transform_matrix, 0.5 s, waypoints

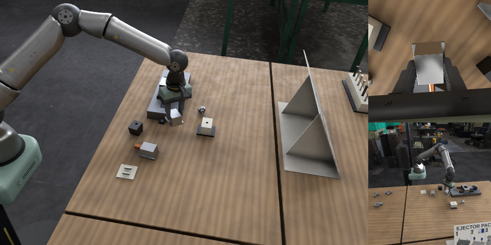R 322 -540 940, 0 0 -100, -61 79 0, 40. Base. Camera -638 -711 1713, 76 10 -64, 18 -98 5
matrix: -0.793 -0.609 -0.002 0.322 -0.609 0.793 0.002 -0.540 0.001 0.003 -1.000 0.940; gripper: 0.040
base: 0.000 0.000 0.000

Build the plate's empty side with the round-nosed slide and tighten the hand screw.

matrix: -1.000 -0.024 -0.005 0.433 -0.024 1.000 0.003 -0.482 0.005 0.003 -1.000 0.935; gripper: 0.030
